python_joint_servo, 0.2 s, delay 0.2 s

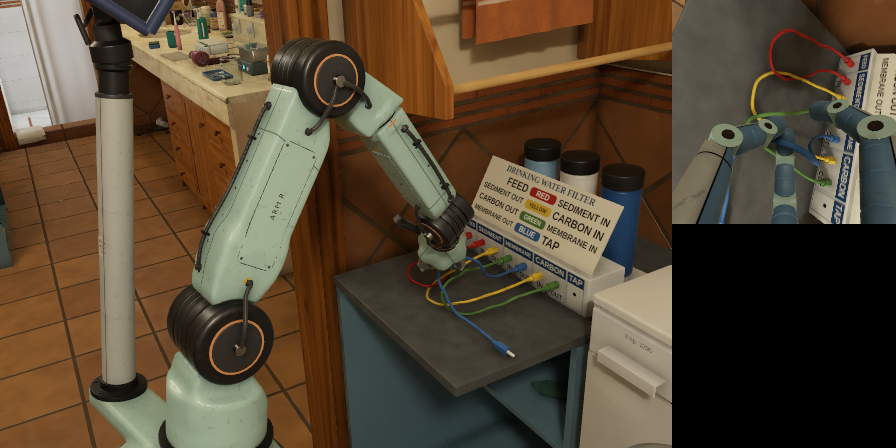R joints 10 15 121 90 36 -70, 509 47 854, 53 47 -70, 84 -42 35, 16, tips 0 -6 146, 30 17 147, -6 5 145. Torso joints 137. Base. Camera -432 -716 1487, 60 69 -41, 73 -68 -7
arm.servo_j([0.182, 0.261, 2.114, 1.579, 0.627, -1.229])
arm.gripper.move(0.016)
arm.move_thumb(0.000, -0.006, 0.146)
arm.move_index(0.030, 0.017, 0.147)
arm.move_middle(-0.006, 0.005, 0.145)
torso.move(0.137)
base.move(0.000, 0.000, 0.000)

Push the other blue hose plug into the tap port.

arm.servo_j([0.106, 0.261, 2.099, 1.561, 0.553, -1.169])
arm.gripper.move(0.013)
arm.move_thumb(0.000, -0.004, 0.145)
arm.move_middle(-0.004, 0.002, 0.144)
